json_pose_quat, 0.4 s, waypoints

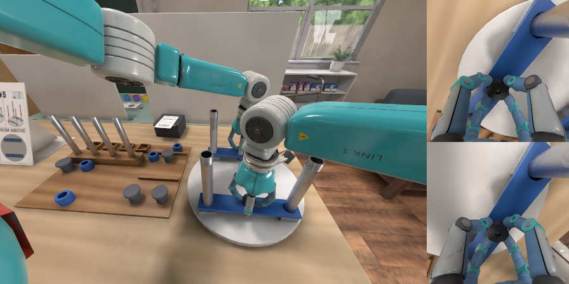R 365 78 855, 0 -1 -100, -98 -22 0, 27, tips 0 -20 123, 20 0 123, 0 20 122, -21 0 123. L 542 172 855, 0 1 -100, 25 -97 -1, 27, tips 0 21 123, 20 0 123, 0 -20 123, -20 0 122. Base. Head 32 36. Camera 151 47 1174, 69 43 -59, 53 -85 0
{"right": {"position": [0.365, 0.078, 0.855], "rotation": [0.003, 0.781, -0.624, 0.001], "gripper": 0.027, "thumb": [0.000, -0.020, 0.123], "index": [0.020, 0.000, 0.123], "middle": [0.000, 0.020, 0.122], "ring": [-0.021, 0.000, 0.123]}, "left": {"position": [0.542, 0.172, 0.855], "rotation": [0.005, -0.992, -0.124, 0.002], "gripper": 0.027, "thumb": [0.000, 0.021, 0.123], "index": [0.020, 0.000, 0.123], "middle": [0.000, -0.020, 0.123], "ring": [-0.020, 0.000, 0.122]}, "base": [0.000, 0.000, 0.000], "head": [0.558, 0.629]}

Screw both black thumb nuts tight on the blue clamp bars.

{"right": {"position": [0.366, 0.077, 0.856], "rotation": [-0.001, 0.820, -0.572, 0.003], "thumb": [0.000, -0.022, 0.123], "index": [0.021, 0.000, 0.124], "middle": [0.000, 0.021, 0.123], "ring": [-0.022, 0.000, 0.123]}, "left": {"position": [0.542, 0.170, 0.856], "rotation": [0.005, -0.982, -0.187, 0.003], "thumb": [0.000, 0.022, 0.123], "index": [0.021, 0.000, 0.123], "middle": [0.000, -0.021, 0.123], "ring": [-0.022, 0.000, 0.123]}}
